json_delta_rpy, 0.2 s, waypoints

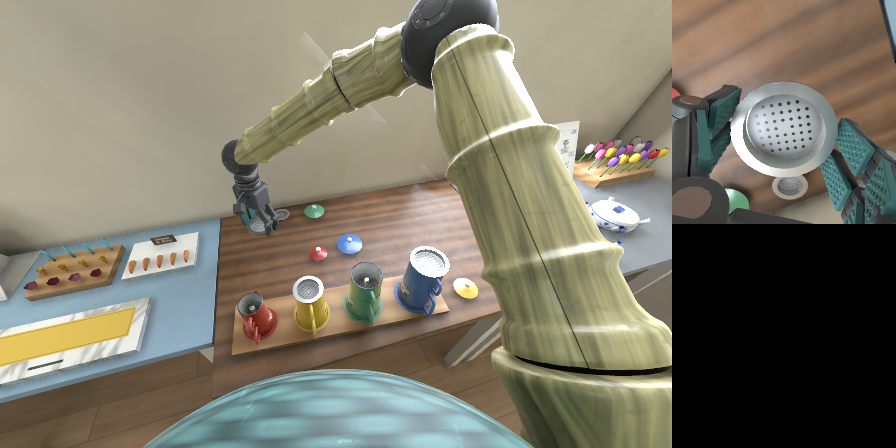R 691 215 934, 1 1 -100, 50 86 1, 81. Base. Camera 131 -3 1490, 70 -2 -71, -3 -100 0

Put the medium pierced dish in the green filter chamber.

{"arm": {"position": {"x": -24.9, "y": -34.3, "z": 34.8}, "rotation": {"roll": -0.3, "pitch": 0.5, "yaw": 0.0}, "grip": 0.64}}
